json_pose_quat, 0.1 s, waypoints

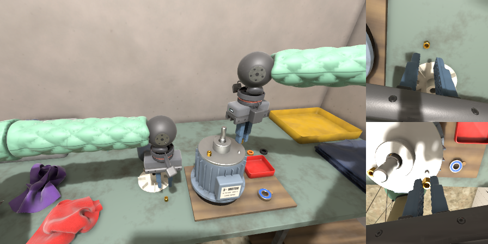R 505 -368 247, 0 0 -100, 4 -100 0, 12. L 555 -127 90, 0 0 -100, 23 97 0, 23. Camera 147 -37 567, 81 -31 -50, -36 -93 0
{"right": {"position": [0.505, -0.368, 0.247], "rotation": [0.000, 1.000, 0.018, 0.001], "gripper": 0.012}, "left": {"position": [0.555, -0.127, 0.090], "rotation": [0.000, 0.114, 0.994, 0.000], "gripper": 0.023}}

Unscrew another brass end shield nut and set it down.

{"right": {"position": [0.504, -0.368, 0.267], "rotation": [0.000, 1.000, 0.024, -0.002], "gripper": 0.000}, "left": {"position": [0.555, -0.127, 0.117], "rotation": [-0.001, 0.110, 0.994, -0.001]}}
